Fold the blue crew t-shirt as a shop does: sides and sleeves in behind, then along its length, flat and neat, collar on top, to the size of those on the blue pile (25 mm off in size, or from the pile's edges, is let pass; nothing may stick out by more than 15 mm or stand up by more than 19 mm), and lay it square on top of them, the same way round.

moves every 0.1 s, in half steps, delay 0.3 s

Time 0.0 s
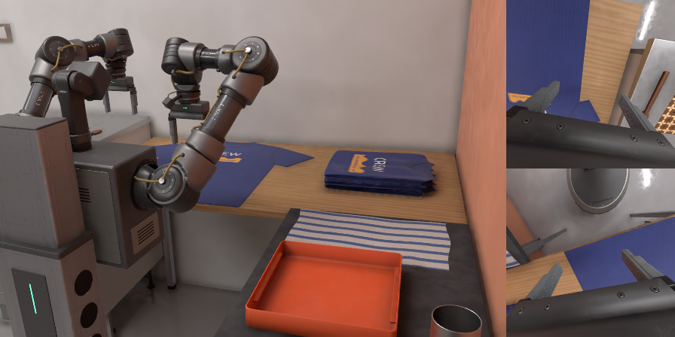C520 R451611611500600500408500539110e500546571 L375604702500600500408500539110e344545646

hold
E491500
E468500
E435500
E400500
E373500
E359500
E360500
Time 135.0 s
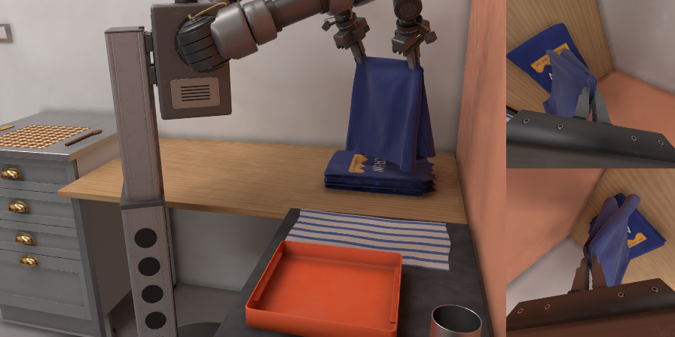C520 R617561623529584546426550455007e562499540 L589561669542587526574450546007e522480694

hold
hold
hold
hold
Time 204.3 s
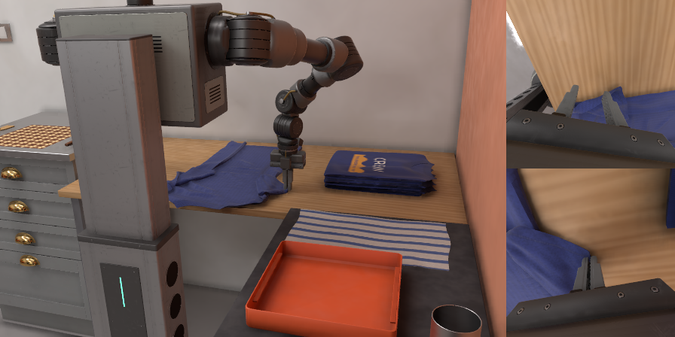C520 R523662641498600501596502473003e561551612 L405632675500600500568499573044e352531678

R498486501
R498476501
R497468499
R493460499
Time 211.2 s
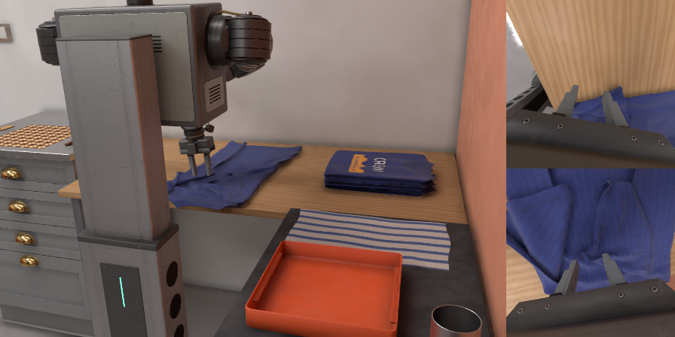C520 R451649654511599497594489467044e493550638 L404632675500600500568499573044e352531678

R510484493
hold
R498502501500500500500
R503498501501502502500 L501500502
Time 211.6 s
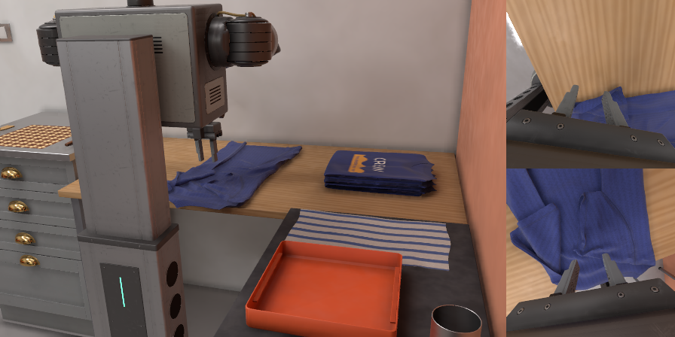C520 R457637652506600498588493453044e505540640 L405632675500600500568500573044e352532678

R524484490502514504500e532484499 L505500502501494502500
R548468479502526504500e557462497 L509502505501486502500
R566462471502532504500e578456490 L514506507498476501500e516506502
R575464467502536506500 L517508510498468501500
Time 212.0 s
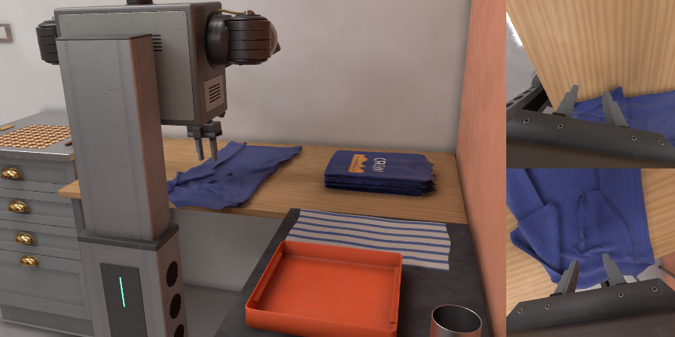C520 R457637652506600497588493452044e505540640 L404632675500600500568500573044e352531678

R583468464504538505500 L521508513500464500500
R588474462503540503500 L518512512500462500500
R590478461503540501500 L519510514500460500500
R588484462501540502500 L518512512500462500500
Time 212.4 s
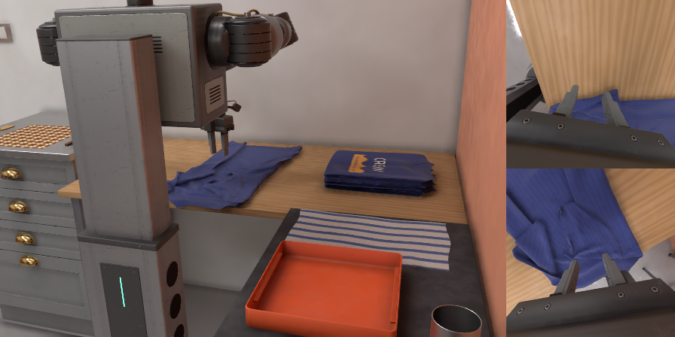C520 R469630647503600499576497435044e521533637 L407633677499600500556501583044e355532679

R585492461501538502500e586490452 L521512513500462500500e509512500
R584496462500536500500 L521512513500462500500e520514502
R581500460498536501500 L518514512500462500500e520512502
R580500463498536501500 L518514512500464500500
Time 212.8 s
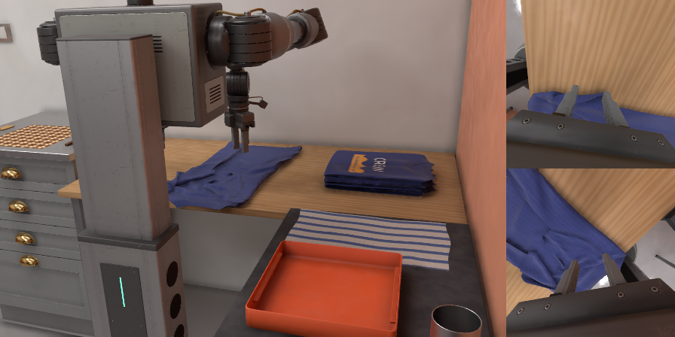C520 R488625639500600501554500416044e542531629 L411636680499600499531501595044e359536679

R580500463500536500500 L519514514500464500500
R579500461499534498500 L519516514500462500500
R570500465499530498500 L518516512500462500500
R562500471500526500500 L518516512500462500500
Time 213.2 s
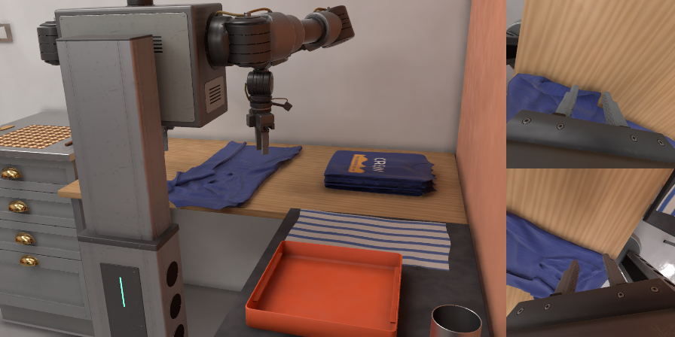C520 R505625631499600501529501404044e558530618 L415639682500600499504501600044e363538680

R552500475500524500500 L518518512500464500500
R544500476500520500500 L519520514500464500500
R534498483500514500500e522492466 L519520514500462500500
R523500488500510500500 L519520514500462500500
